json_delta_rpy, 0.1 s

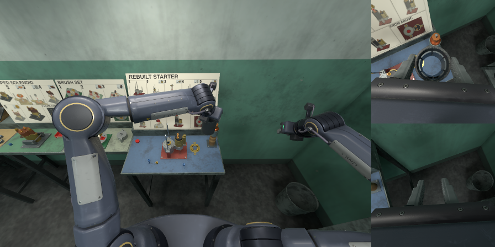R 484 -475 257, 56 -14 -82, -25 -97 0, 33. L 518 -116 322, 49 -28 -82, -49 -87 0, 68. Base. Head 0 45. Camera 54 -4 749, 71 0 -71, 0 -100 0

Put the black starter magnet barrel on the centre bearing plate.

{"right": {"position": {"x": 0.3, "y": 0.4, "z": 0.0}}, "left": {"position": {"x": 0.4, "y": 0.4, "z": -0.1}, "grip": 0.53}, "base": {"forward": 0.1, "left": 29.4, "turn_left": 0.1}}
